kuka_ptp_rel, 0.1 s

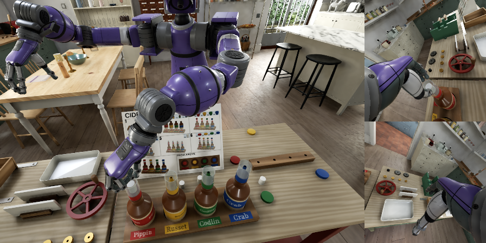R joints 105 73 -63 97 -104 81 -155, 516 -395 410, 0 0 -100, 100 -6 0, 96, tips 15 -12 123, 21 106 124, 4 106 125, -13 107 122. L joints 103 16 -84 51 81 -52 5, 685 35 255, 0 -3 -100, -86 52 -2, 29, tips 15 -25 124, 24 -69 126, 6 -68 125, -10 -41 63. Torso joints 487. Base. Camera 871 262 643, -74 -26 -62, -30 95 -4

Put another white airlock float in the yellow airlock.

L: PTP_REL {A1 0.47, A2 0.07, A3 0.23, A4 0.18, A5 0.08, A6 -0.58, A7 0.09}
L: GRIP(34.2)
L: SET_thumb({thumb_x 0.0, thumb_y 1.0, thumb_z 0.0})
